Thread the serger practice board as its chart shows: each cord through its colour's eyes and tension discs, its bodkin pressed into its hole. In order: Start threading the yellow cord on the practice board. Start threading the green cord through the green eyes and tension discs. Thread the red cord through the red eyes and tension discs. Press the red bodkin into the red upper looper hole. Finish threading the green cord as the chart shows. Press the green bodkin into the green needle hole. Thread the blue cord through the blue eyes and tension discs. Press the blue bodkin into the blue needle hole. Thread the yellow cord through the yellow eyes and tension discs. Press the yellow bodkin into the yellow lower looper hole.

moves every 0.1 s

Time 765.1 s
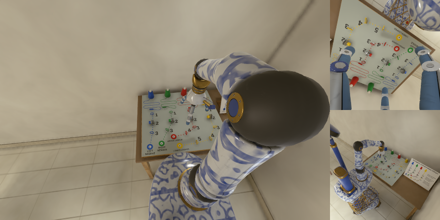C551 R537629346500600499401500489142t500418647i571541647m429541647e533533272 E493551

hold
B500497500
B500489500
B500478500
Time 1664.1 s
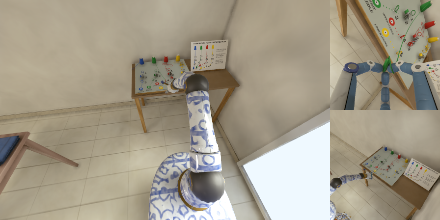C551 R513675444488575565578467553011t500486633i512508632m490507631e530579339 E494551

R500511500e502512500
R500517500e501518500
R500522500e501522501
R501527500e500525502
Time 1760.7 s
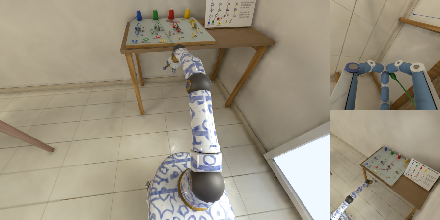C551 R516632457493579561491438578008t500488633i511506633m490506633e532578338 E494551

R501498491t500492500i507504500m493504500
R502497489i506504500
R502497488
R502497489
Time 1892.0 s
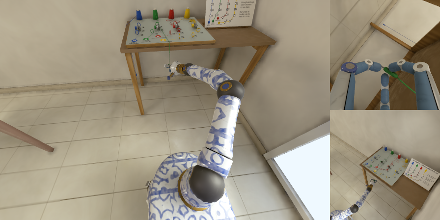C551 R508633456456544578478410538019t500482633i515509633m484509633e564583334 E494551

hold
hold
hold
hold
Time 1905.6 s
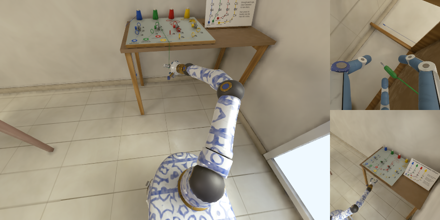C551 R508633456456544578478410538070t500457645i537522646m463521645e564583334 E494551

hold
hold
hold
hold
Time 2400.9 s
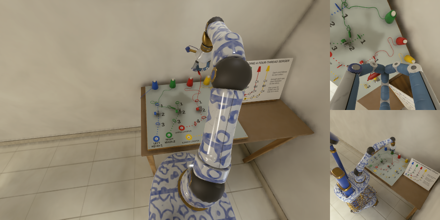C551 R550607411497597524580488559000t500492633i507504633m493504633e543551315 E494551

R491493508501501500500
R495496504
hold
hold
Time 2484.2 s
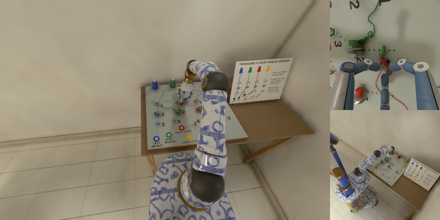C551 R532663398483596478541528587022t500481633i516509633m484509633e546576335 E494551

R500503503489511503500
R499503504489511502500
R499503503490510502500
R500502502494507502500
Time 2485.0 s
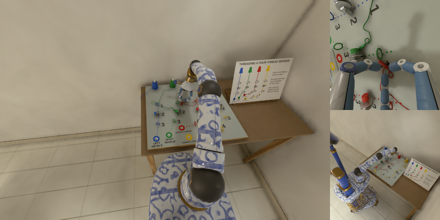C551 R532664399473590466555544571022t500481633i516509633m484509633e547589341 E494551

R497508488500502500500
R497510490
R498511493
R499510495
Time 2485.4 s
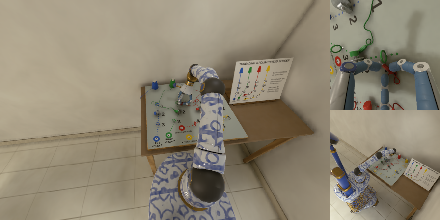C551 R531669394472590466556544570022t500481633i516509633m484509633e548584339 E494551

R499508498
R500506500
hold
R499504499
Ri501502501m499503502
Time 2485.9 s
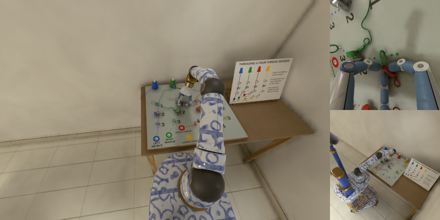C551 R530670394472590466556543570020t500481633i516508632m484507631e548585340 E494551

Ri501503501
Rm499504502
hold
Ri501503502
R500502500i501503502m499504503
Rt500503500i499501502m501502502
R500502500t500505500i496499501m503499501
Rt500505500i496498501m504499501
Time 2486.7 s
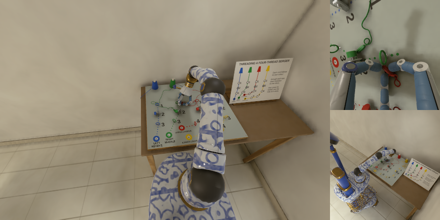C551 R531670394472590466556543570017t500484633i514508632m485507632e548584340 E494551

R499502499t500505500i496498500m504499500
Rt500500499i499500500m501501500
Rt500501499i498499499m502500499
Rt500501499i498499499m502500499
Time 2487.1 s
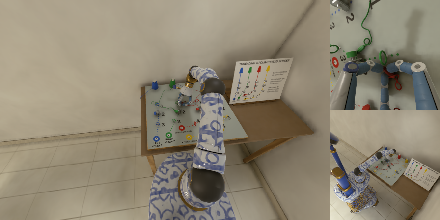C551 R530670394472590466556544570011t500487632i512506632m487506632e548584340 E494551

hold
hold
hold
hold
R500498500
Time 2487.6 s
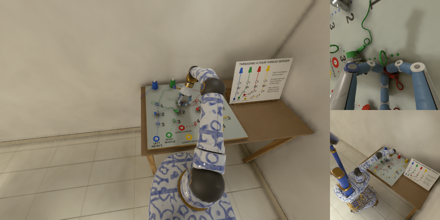C551 R530670394472590466556544570010t500487632i511506632m487506631e548584340 E494551

R500496500
R500495500
R500494500
R500494500
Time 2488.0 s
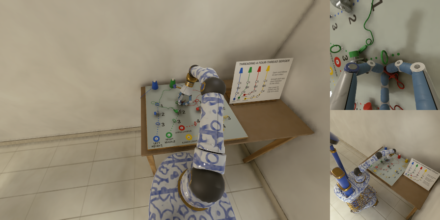C551 R530668394472590466556544570010t500488632i511506632m488507632e548584339 E494551

R500494500
R500494500
R500494500
hold
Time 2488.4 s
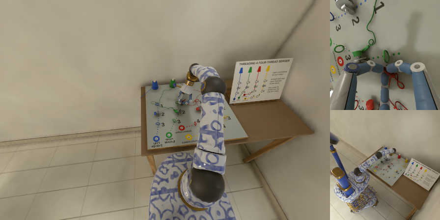C551 R530666394472590466556544570010t500488632i511506632m488507632e548582339 E494551

hold
hold
hold
hold
R501495500
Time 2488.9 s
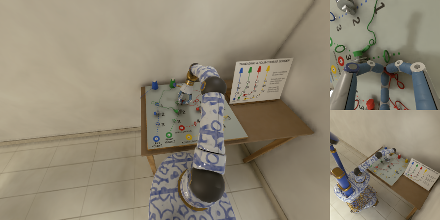C551 R530666394472590466556544570010t500488632i511506632m488507632e548582339 E494551

R502490500
R503487500
R504485500
R505482500500498499500
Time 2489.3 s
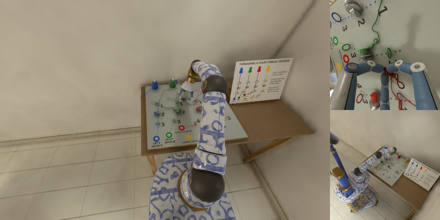C551 R532659394472590466556544570010t500488632i511506632m488507632e548580337 E494551

R506480499501495499500
R507480497502492500500
R509481495503490500500
R511483492503487499500
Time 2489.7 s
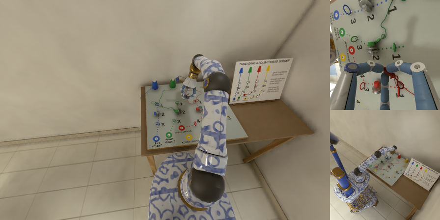C551 R536651392477591466547540579010t500488632i511506632m488507632e548576335 E494551

R511484491503486499500
R512485490503486499500
R514487489503485499500
R515490487503485498500e506484487
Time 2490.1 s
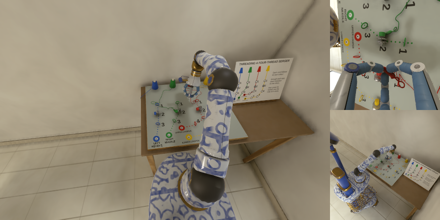C551 R542645388486593467528536589010t500488632i511506632m488507632e549568330 E494551

R515491487502486498500
R515491487502486499500
R515492487502486499500
R516493487501487499500
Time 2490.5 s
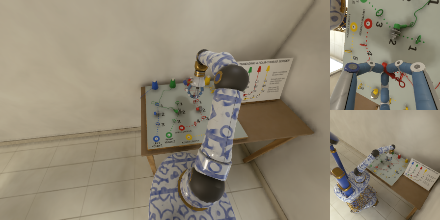C551 R549642382495595468509532594010t500488632i511506632m488507632e551561324 E494551

R516493488500488499500
R516493487500489499500
R516493487500490498500
R517494487500491498500
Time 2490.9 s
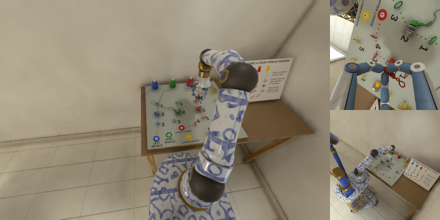C551 R556639376502595468494532595010t500488632i511506632m488507632e553557319 E494551

R517495487500492499500
R516496485
R514497484
R512500483
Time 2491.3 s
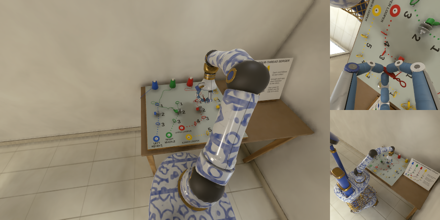C551 R562638369503595469489531594010t500488632i511506632m488507632e554552313 E494551

R511502482
R508504481
R505506481
R502507483
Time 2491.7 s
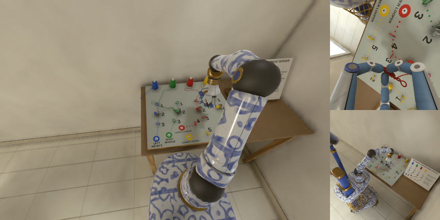C551 R565640361503595469490532594010t500488632i511506632m488507632e554548308 E494551

R502507485
R501506488
R500504491
R500502494
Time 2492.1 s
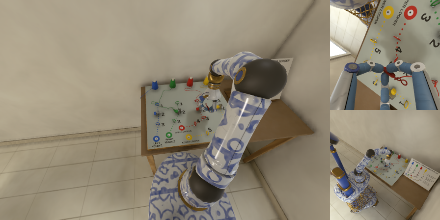C551 R566642356503595468490532594010t500488632i511506632m488507632e554546305 E494551

R500501498
hold
hold
hold
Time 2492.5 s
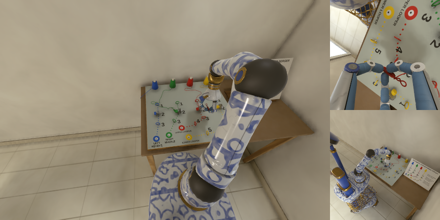C551 R566643356503595468490532594010t500488632i511506632m488507632e554546304 E494551

hold
hold
R500500501 B499500500
R500500503 B497500500
R500499505 B495500500
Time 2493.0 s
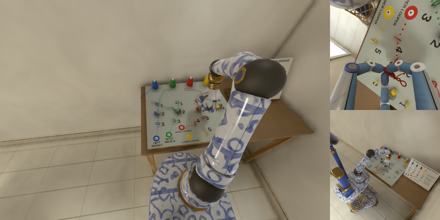C551 R566643357503595468490532594010t500488632i511506632m488507632e554546305 E494551

R499499507 B493500500
R499500509 B491500500
R499500511 B489500500
R499500513 B487500500
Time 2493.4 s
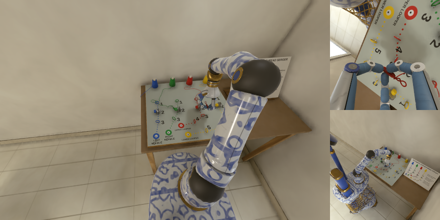C551 R565643361503595468490532594010t500488632i511506632m488507632e554548308 E494551

R498500514 B486500500
R498500514 B485500500
R499500515 B485500500
R499500515 B485501500
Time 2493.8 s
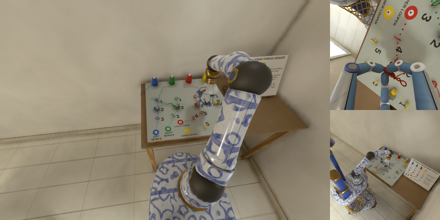C551 R565642368503595468490532594010t500488632i511506632m488507632e555552313 E494551

R498500515 B485501500
R498500513 B486500500
R499500512 B487500500
R499500511 B489500500
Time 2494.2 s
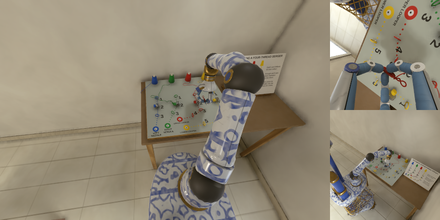C551 R564643374503595468490532594010t500488632i511506632m488507632e555556318 E494551

R499499509 B491500500
R500500507 B493500500
R499501504 B495500500
R499500502
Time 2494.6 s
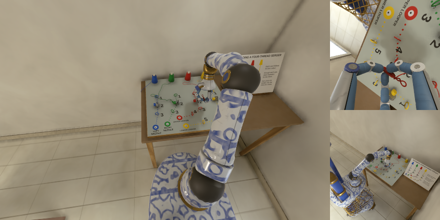C551 R564643376504595468490532594010t500488632i511506632m488507632e555558320 E494551

hold
hold
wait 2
R500499500
Re499503499
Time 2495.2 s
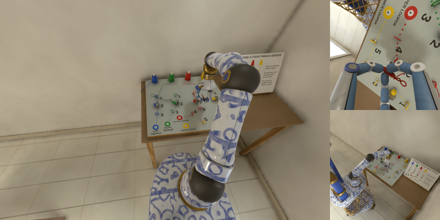C551 R564643376504595468490532594010t500488632i511506632m488507632e555558319 E494551

Re499507498
Re499509497
Re499511497
R500499500e498513497
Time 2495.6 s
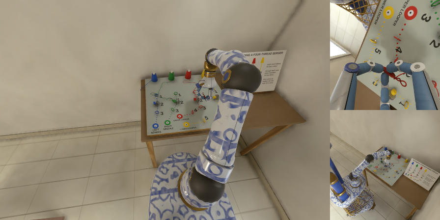C551 R564638376504595469489532594010t500488632i511506632m488507632e554557318 E494551

Re498515497
Re498516497
Re498517497
Re498517498
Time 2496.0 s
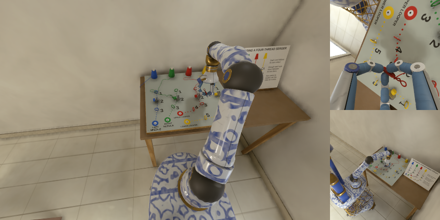C551 R564629376504595469490532594010t500488632i511506632m488507632e554555317 E494551

Re499517498
Re499515499
Re499513499
R500501500e499510500
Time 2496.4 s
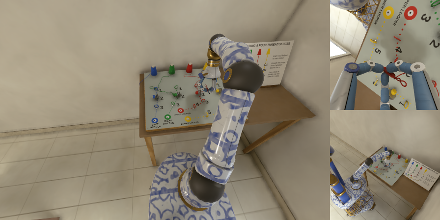C551 R564622376504595469490532594010t500488632i511506632m488507632e553554316 E494551

Re499507500
hold
hold
hold
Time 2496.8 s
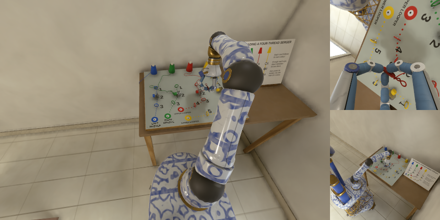C551 R564620377504595468490532594010t500488632i511506632m488507632e553554316 E494551

hold
hold
R501504498
R502508497
R504510496
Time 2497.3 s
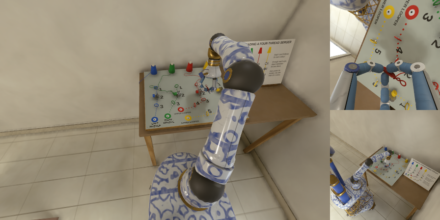C551 R564622376504595468490532594010t500488632i511506632m488507632e553554316 E494551

R505512497
R506514498
R508515499500499500500
R509513501501493500500
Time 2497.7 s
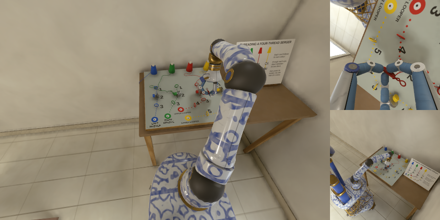C551 R567628375504595468489532594010t500488632i511506632m488507632e554554316 E494551

R509511503503487500500
R507509504503483500500
R507506505503482499500
R506505505502481499500
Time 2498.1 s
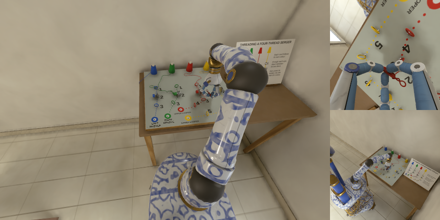C551 R571632377511596473467529590010t500488632i511506632m488507632e555554315 E494551

R506504505502481499500
R506504505502482498500
R505504505501482498500
R504504505501482498500
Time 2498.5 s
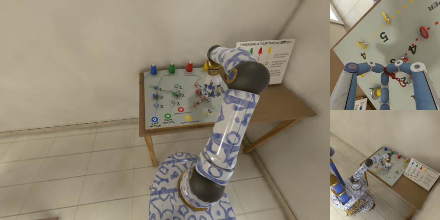C551 R573634379519596479444528578010t500488632i511506632m488507632e555553314 E494551

R505505504500482497500
R505504504500482497500
R504504505500481497500
R504504504499482497500
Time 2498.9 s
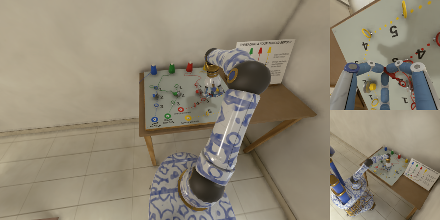C551 R576636381528595486425531559010t500488632i511506632m488507632e555552313 E494551

R504505504499482496500
R504505505499482496500
R504505505498482496500
R504506505497482496500e503501500
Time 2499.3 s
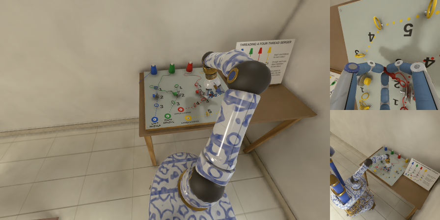C551 R578638383536593492414537536010t500488632i511506632m488507632e554552313 E494551

R504506505497483495500
R505506505497483495500
R505508506497483495500
R506509507497485496500
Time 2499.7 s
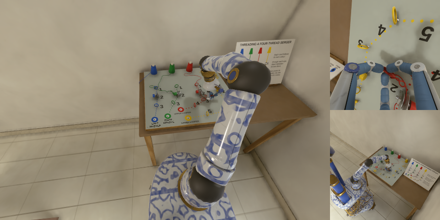C551 R580641386544590497411544510010t500488632i511506632m488507632e555552313 E494551

R506510507498489496500
R506510507499494498500
R505509507
R504508506
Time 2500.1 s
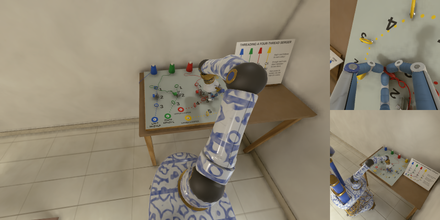C551 R583646389547588500412547499010t500488632i511506632m488507632e556555316 E494551

R503505505
R502502503
hold
hold
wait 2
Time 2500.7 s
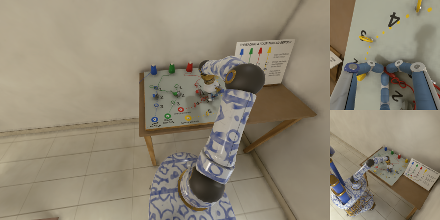C551 R584647391547588500412547500010t500488632i511506632m488507632e556557317 E494551

R500501500
R500502500
R500502500
hold
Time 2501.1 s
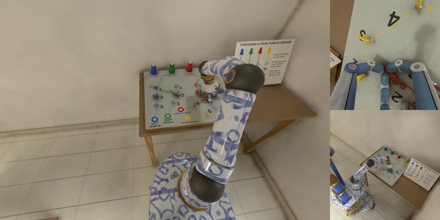C551 R584648391547588500412547500010t500488632i511506632m488507632e556557318 E494551

hold
hold
R500501499
hold
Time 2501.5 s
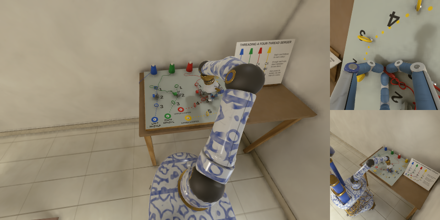C551 R584648391547588500412547500010t500488632i511505632m488506631e556557318 E494551

R500501500
hold
hold
R500500500
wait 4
Rm501500500
Ri499500500m501500500
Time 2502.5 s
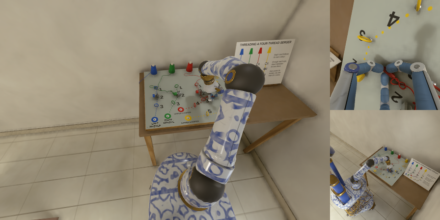C551 R584648391547588500412547500011t500487632i511505632m487507631e556557318 E494551

Rt500499500i501501500m499501500
hold
hold
Rt500499500
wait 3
Ri501501500
hold
hold
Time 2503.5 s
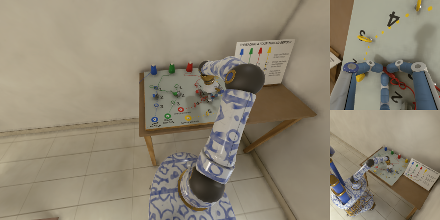C551 R584648391547588500412547500012t500486632i512506631m487507631e556557318 E494551

Rt500498500i503502501m497502501
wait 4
Rm498501501
hold
hold
Rt500499500i503502501m497503500
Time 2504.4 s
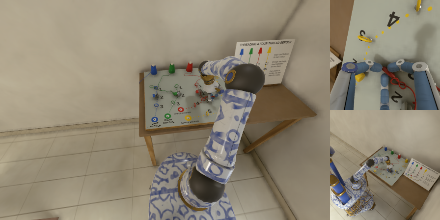C551 R584648391547588500412547500017t500484632i514507632m485508631e556557318 E494551

Rm496503500
Ri503502501
Ri503502501
Rm499501501
hold
Rm499501502
Rm500501502
hold
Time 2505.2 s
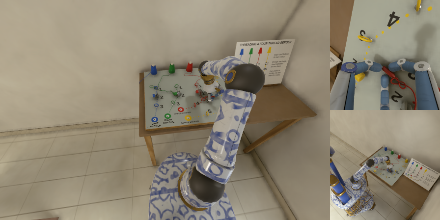C551 R584648391547589500411547500021t500483632i517508631m482509631e556557318 E494551

R500499500i501501502
R500497500i500501502m500501502
R500494500i499500501
R500493500t500499500i499500499m502499500
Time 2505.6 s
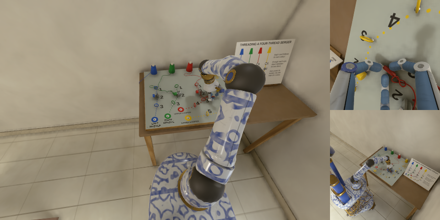C551 R584646391547588500412547500022t500483632i517509633m482510633e556556317 E494551

R500494500i499500499
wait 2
Rt500499501
hold
R501499500502503501500t500501500i499500500m501499500
